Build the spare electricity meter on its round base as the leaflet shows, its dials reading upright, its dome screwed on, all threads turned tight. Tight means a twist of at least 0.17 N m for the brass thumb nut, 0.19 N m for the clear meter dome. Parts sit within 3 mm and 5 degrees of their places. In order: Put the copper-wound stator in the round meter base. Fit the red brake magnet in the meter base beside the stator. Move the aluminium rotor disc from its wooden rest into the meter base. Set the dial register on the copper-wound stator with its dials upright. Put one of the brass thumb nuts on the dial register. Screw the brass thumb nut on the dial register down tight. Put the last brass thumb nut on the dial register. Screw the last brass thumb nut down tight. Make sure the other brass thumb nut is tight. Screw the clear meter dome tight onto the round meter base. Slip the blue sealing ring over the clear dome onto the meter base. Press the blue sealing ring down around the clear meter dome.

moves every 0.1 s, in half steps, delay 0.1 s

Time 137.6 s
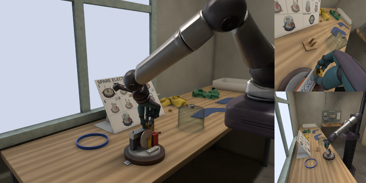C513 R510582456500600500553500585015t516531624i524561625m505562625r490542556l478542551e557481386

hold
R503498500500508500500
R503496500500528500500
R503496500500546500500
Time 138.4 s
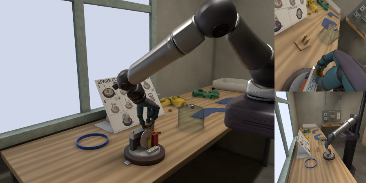C513 R510582456500600501577499564015t513531623i525560625m507563625r490543556l478542551e551486390

R504496498499548501500
R504496498499540501500
Rt504522493m498486494
hold
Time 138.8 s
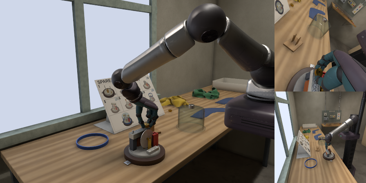C513 R510582456500600501591500542015t512531623i525560625m507563625r490543556l478542551e547488394

hold
hold
hold
hold
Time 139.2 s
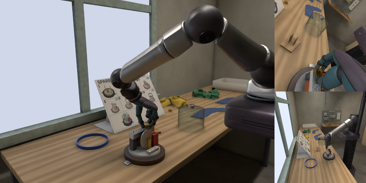C513 R510582456500600501592500540014t513531624i525560625m505561625r490543556l478542551e547488394

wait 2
Rt505522491i497489496
R504498498499502499500
R504498498500516500500
R503498500500536500500
R503498500500552500500
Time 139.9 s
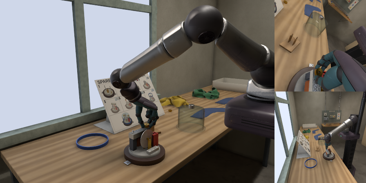C513 R510582456500600501593500536014t514531623i525560625m505561625r490543556l478542551e546488396

R503496500500558500500
R503496500499558501500
R504496498499554501500
R504498498499550501500
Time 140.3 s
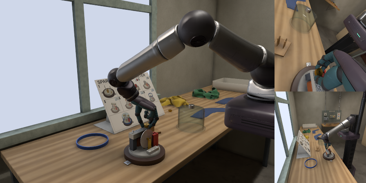C513 R510582456500600501600500505014t513531623i525560625m505561625r490543556l478542551e543490402

R504498498499546501500
R504496498500534500500
hold
Rt507523492
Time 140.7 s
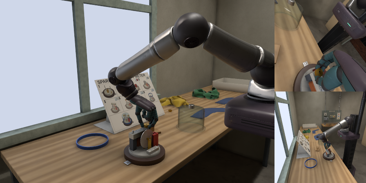C513 R510582456501600501598500482014t512531623i525560625m505561625r490543556l478542551e541491406

hold
R501496499499502501500
hold
hold
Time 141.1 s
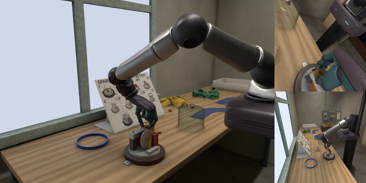C513 R510582456501600501598499480014t512531623i525560625m505561625r490543556l478542551e541491406

hold
hold
Rt508523492i496489496
hold
hold
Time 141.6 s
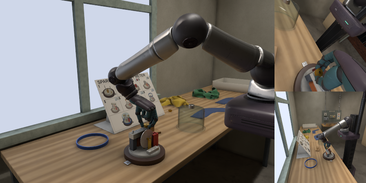C513 R510582456501600501598499480015t513531623i524560625m505561625r490543556l478542551e541491406

R503498497499518501500
R503498497499536501500
R501498499499548501500
R501498499500552500500
